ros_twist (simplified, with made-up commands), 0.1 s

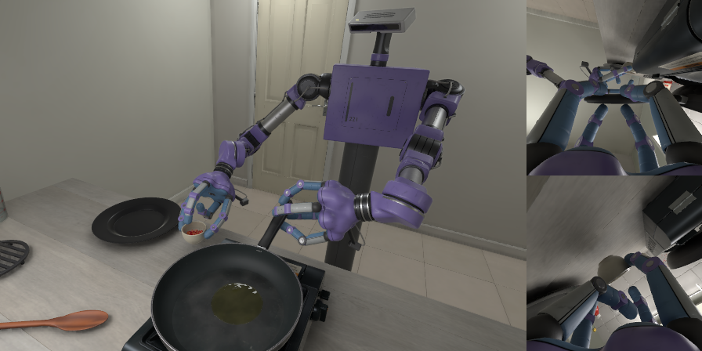R 688 -469 980, 83 -8 -56, 55 -5 83, 1, tips 0 34 122, 41 -1 187, 0 55 179, -39 -1 187. L 693 -215 1078, -22 -89 -40, 60 20 -77, 39, tips 0 27 179, 31 0 179, 0 -31 179, -31 0 179. Camera 1289 -127 1449, -88 -22 -41, -26 96 5

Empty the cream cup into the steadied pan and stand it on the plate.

right_twist: {linear: {x: 0.064, y: 0.067, z: 0.243}, angular: {x: 0.02, y: -0.03, z: 0.47}}
right_gripper: {position: 0.001}
right_thumb: {thumb_x: 0.000, thumb_y: 0.000, thumb_z: 0.000}
right_index: {index_x: 0.000, index_y: 0.000, index_z: 0.000}
right_middle: {middle_x: 0.000, middle_y: 0.000, middle_z: 0.000}
right_ring: {ring_x: 0.000, ring_y: 0.000, ring_z: 0.000}
left_twist: {linear: {x: -0.002, y: -0.008, z: 0.007}, angular: {x: 0.00, y: 0.00, z: 0.00}}
left_gripper: {position: 0.029}
left_thumb: {thumb_x: 0.000, thumb_y: 0.053, thumb_z: -0.009}
left_index: {index_x: 0.035, index_y: 0.000, index_z: -0.009}
left_middle: {middle_x: 0.000, middle_y: -0.035, middle_z: -0.009}
left_ring: {ring_x: -0.035, ring_y: 0.000, ring_z: -0.009}
